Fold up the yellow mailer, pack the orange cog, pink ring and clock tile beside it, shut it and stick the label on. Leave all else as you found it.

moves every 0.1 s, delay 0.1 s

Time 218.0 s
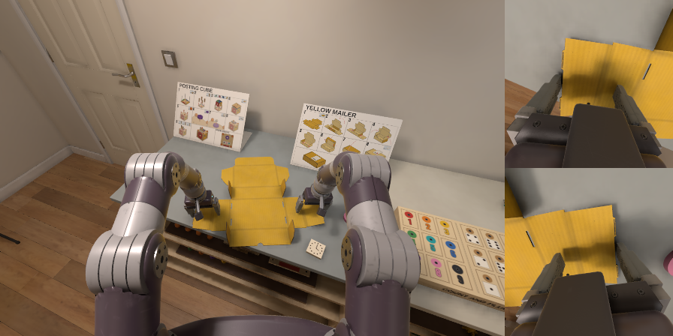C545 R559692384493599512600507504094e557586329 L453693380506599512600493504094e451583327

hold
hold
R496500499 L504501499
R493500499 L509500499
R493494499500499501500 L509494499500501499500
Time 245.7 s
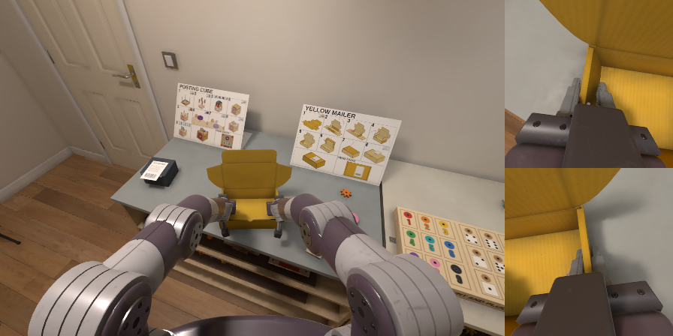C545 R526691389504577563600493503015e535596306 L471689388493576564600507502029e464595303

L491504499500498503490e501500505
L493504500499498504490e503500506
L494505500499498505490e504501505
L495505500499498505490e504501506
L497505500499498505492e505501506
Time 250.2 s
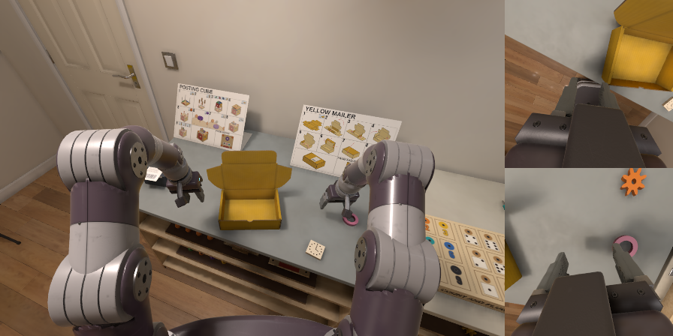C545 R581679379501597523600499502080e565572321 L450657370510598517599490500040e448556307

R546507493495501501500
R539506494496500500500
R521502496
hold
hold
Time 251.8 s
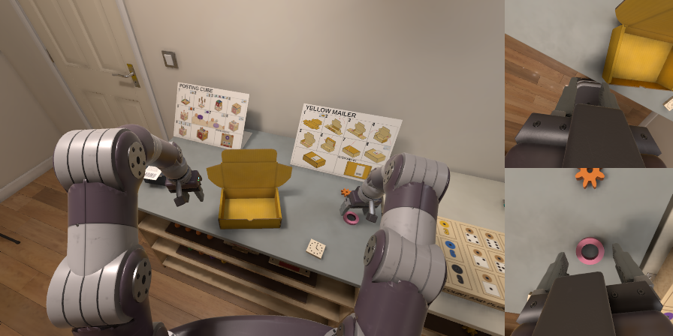C545 R599688377500599517600500501080e578582323 L450655370510598517599490500040e449555306

R499509498
R500502498
hold
R499499499500500500495
hold
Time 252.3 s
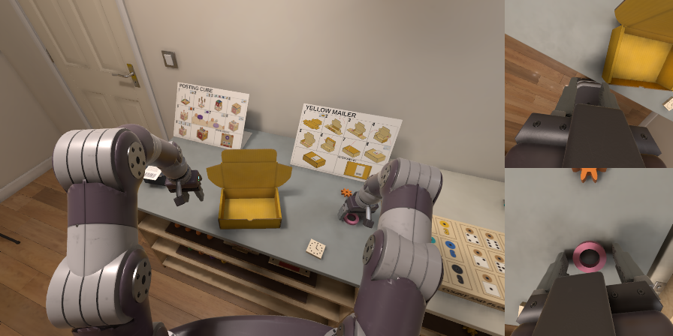C545 R599694377500598518600500501080e579586324 L450655370510598517599490500040e448555306

hold
R500499499500500500495
hold
R500499499500500500495
hold
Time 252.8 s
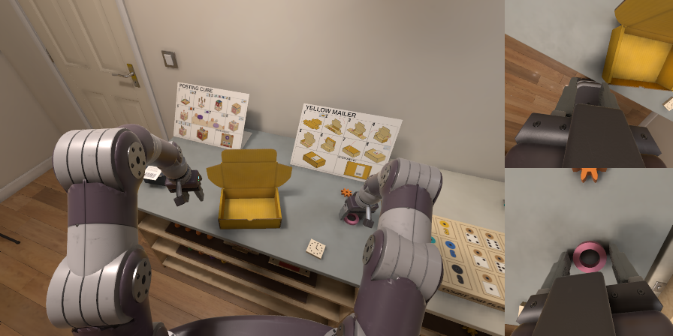C545 R599694377500598517600500501070e579586324 L450655370510598517599490500040e448555306

R499499499500500500495
hold
R499499499500500500495
hold
R500499500501500500495
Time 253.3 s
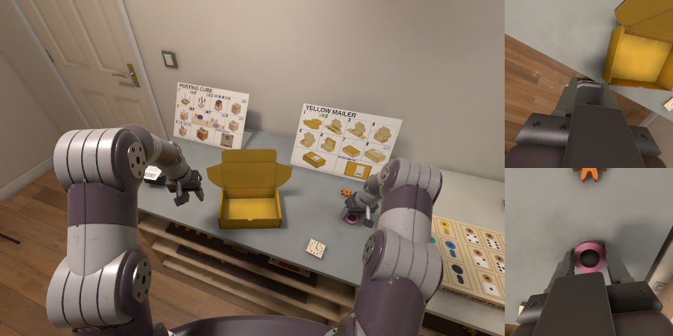C545 R599694377499599517600500501055e579586324 L450655370510598517599490500040e448555306

hold
R499498499500500500495
hold
hold
R500499499
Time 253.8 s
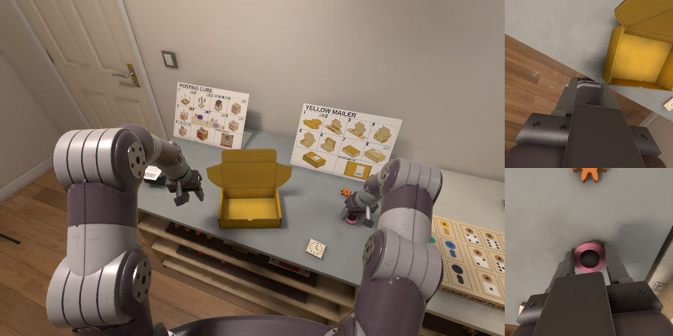C545 R599694377499598517600500501053e579586324 L450655370510598517599490500040e448555306

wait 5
R500499498
hold
hold
R499498499
hold
R498495499
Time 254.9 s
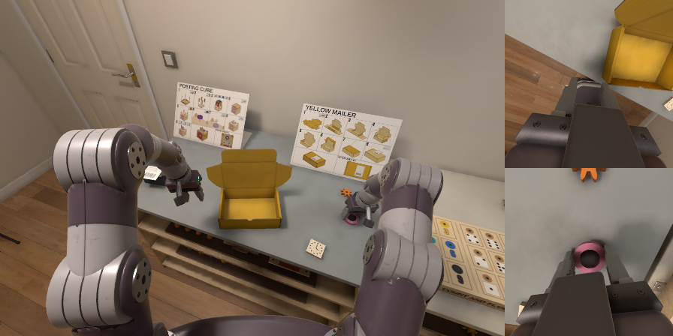C545 R599693377499598518600500501053e579586324 L450655370510598517599490500040e448555306

R496479500
R490463501
R475466503
R460478506
R452486507
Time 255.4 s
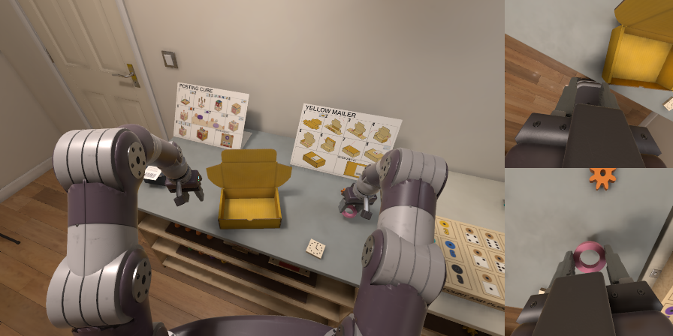C545 R591681378500598518600500501053e574577322 L450655370510598517599490500040e448555306

R450489507
R450490507
R451491507
R451491508
R451490508
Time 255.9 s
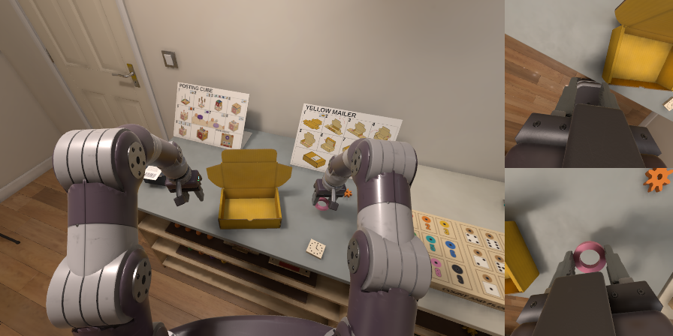C545 R565676382500598517600500501053e558572322 L450655370510598517599490500040e449555306

R451490507
R451491507
R450492508
R450495507
R451497506
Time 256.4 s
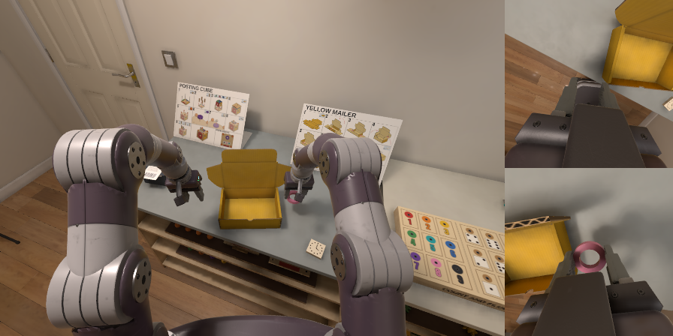C545 R538672387500598517600500501053e543571323 L450655370510598517599490500040e449555306

R451499506
R451501506
R455507506
R469523505
R485538504
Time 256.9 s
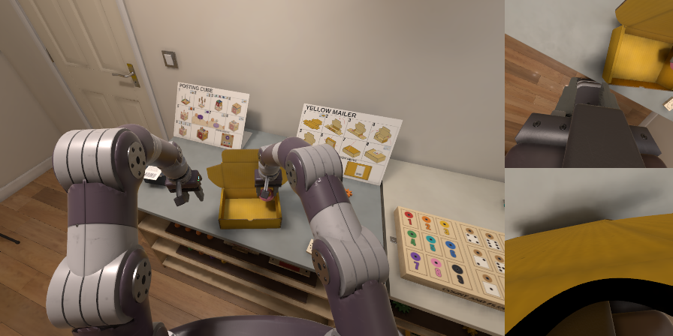C545 R512674391500599517600500501053e529577325 L450655370510598517599490500040e449555306

R495539502
R500533501
R502523499
R502513499501500500512
R501505499
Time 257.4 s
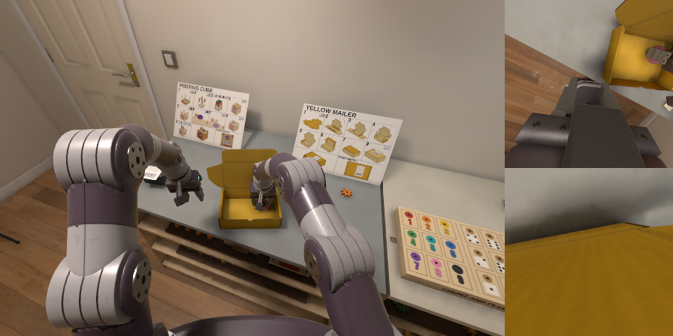C545 R510691392499598517600501501053e526590330 L450655370510598517599490500040e449555306

hold
hold
R501500499
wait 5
R501499499
hold
hold
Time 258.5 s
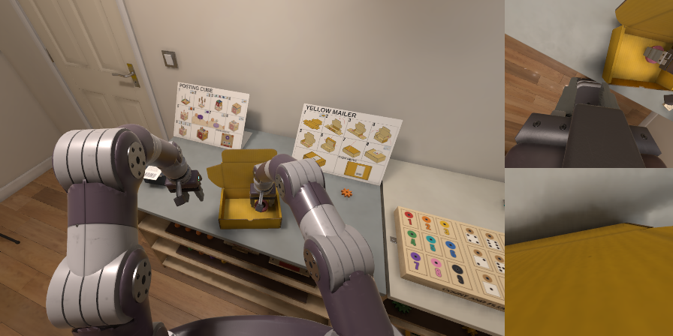C545 R510692392499598518600500501065e526591330 L450655370510598517599490500040e449555306

hold
R501478498
R501458497500500500512
R504452493498504500500
R510456488496508501500
R521471478496509501500
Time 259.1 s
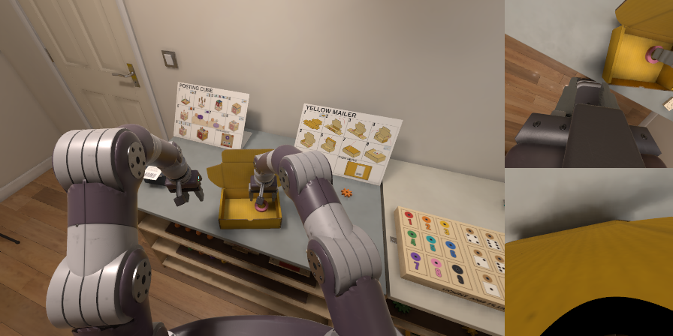C545 R511679390500599517600501499077e527581326 L450655370510598517599490500040e449555306

R531488469496510501500
R536497464495510501500
R537498463495510501500
R536499464495510500500
R536500463495510500500
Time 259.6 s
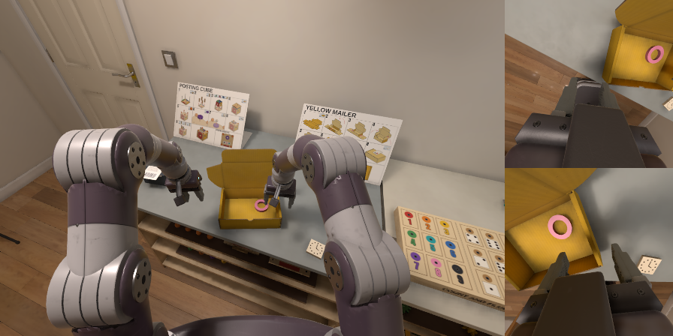C545 R526671375500599510598502481077e536567319 L450655370510598517599490500040e449555306

R536503463495510501500
R536506464496510501500
R535511464496510500500
R534514464495510500500
R534516465495510501500
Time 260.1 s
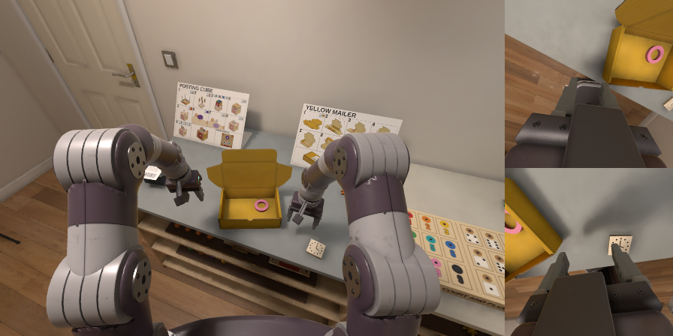C545 R545675356499600503593502463077e546561313 L450655370510598517599490500040e449555306

R531515467496510501500
R519509479498506500500
R507502492499502499500
hold
hold
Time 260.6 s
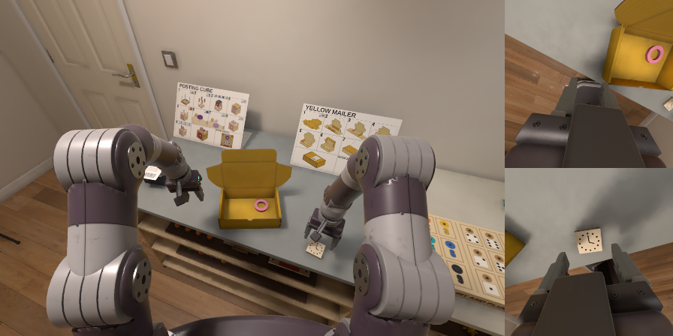C545 R557681344498600498587501451077e554562312 L450655370510598517599490500040e448555307

R500518498e502512515 Le500502501
R500534498
R500531499
R500520499
R499509498
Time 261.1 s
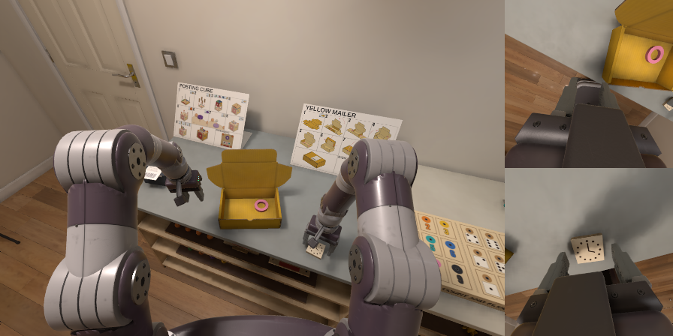C545 R557691343498600497587500451077e555569319 L450656370510598517599490500040e449555306

R499502498
hold
R500499500500500500495
hold
R500499499500500500495
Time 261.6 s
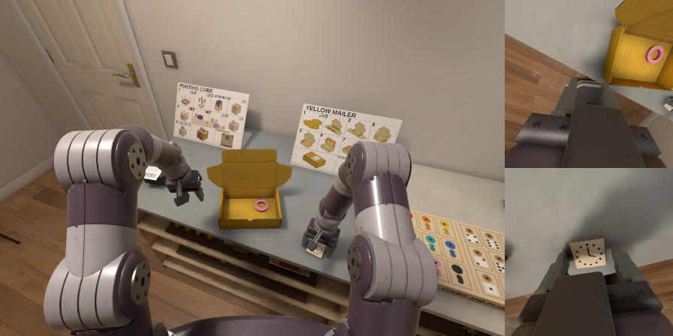C545 R557694343498600497587500451073e555571321 L450656370510598517599490500040e449555306

R500499499
R500499499500500500495
hold
R500500499500500500495
hold
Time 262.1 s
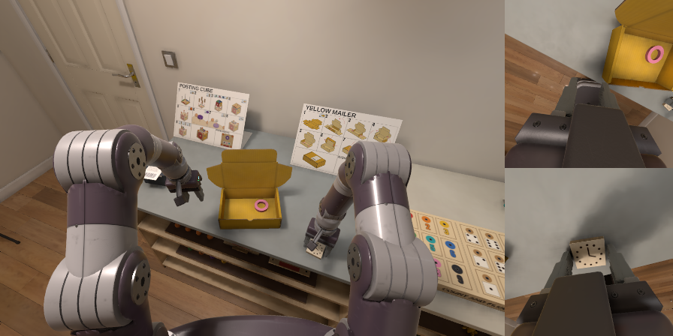C545 R557694343498600497587500451063e555571321 L450656370510598517599490500040e449555306

R500499499501500500495
hold
R500499500500500500495
hold
R500499499500500500495
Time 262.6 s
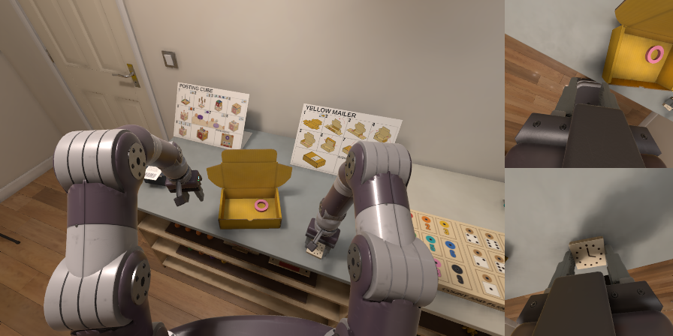C545 R557694343498600497587500451054e555571321 L450656370510598517599490500040e449555306

hold
R500499499
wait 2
R497477501501497500500
R492456505502493500500
R479457512502492499500
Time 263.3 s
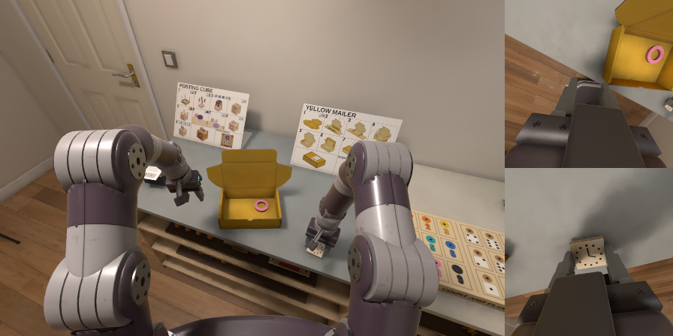C545 R557690344498600498588501453054e554568318 L450656370510598517599490500040e448555306

R467467520503492499500
R461474525503492500500
R458480527502493500500
R456488528502493500500
R454494528503492500500
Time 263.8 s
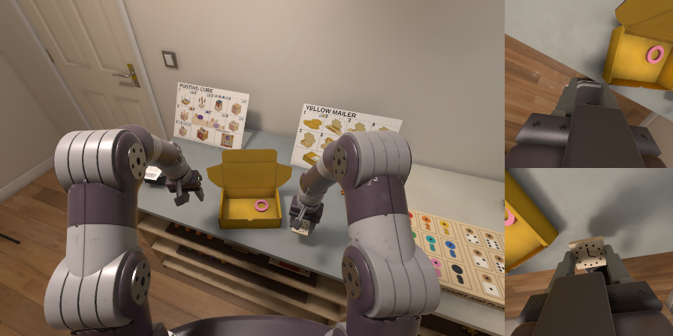C545 R540673355500600502594501466054e543560312 L450656370510598517599490500040e449555306

R454497528504492500500
R454499528504492500500
R454500529503492500500
R453500529503493500500
R453499529504493501500
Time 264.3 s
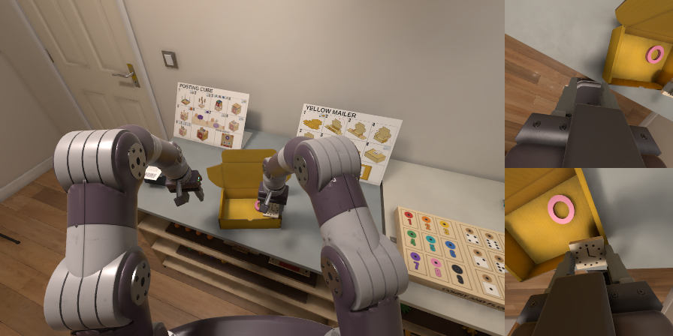C545 R515671371501600507598500480054e529567318 L450656370510598517599490500040e449555306

R454499528504492501500
R455502528503492500500
R457507527503492500500
R469523521504492500500
R484538513504493500500
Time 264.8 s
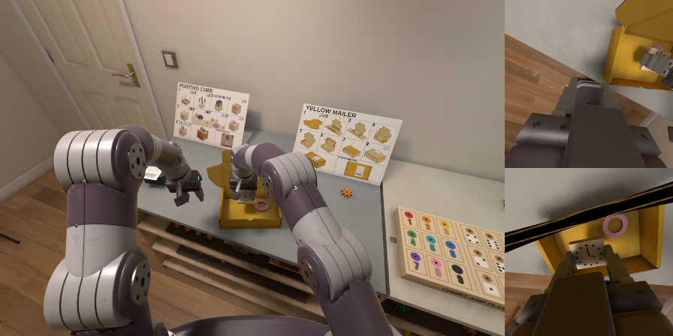C545 R491673387501599512600500494054e516583324 L450656370510598517599490500040e449555306

R494540506503495501500
R499532501
R501522499
R501514499500500500510
R501506499500500500508
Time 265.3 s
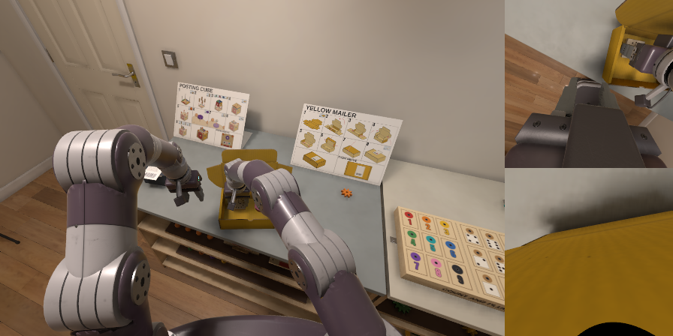C545 R486690390499599516600500502054e513598328 L450656370510598517599490500040e449555306

hold
hold
hold
hold
R500479498
R501458497501500500508
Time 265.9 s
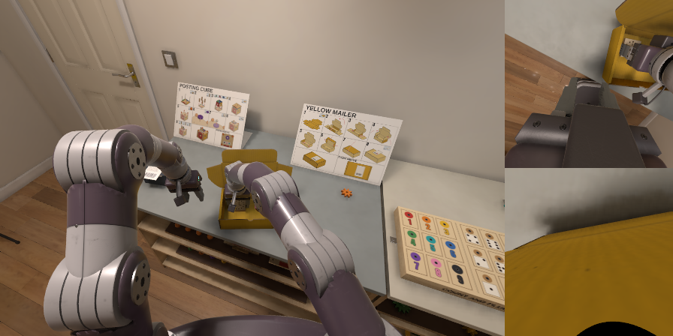C545 R486692390499599515600500502062e513599328 L450656370510598517599490500040e449555306

R507451496
R515456496502500500500
R530472497503500500500
R544488498
R551496498502501500500
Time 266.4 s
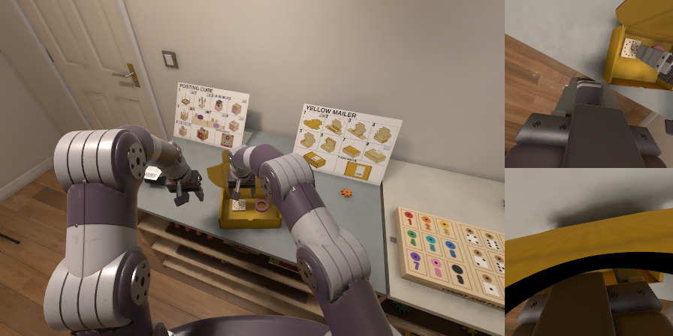C545 R493672389499598519600501502070e518581323 L450656370510598517599490500040e449555306

R552499497503501500500
R552499497503500499500
R551498497502500499500
R551499498502500500500
R551499498503500500500
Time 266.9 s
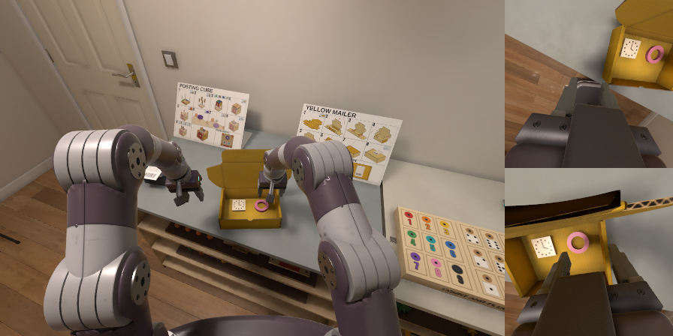C545 R520671388499597524600501501070e533572322 L450656370510598517599490500040e449555306

R551499498503500499500
R551499498503500499500
R550499498503500500500
R550499499503501500500
R550501504503501499500
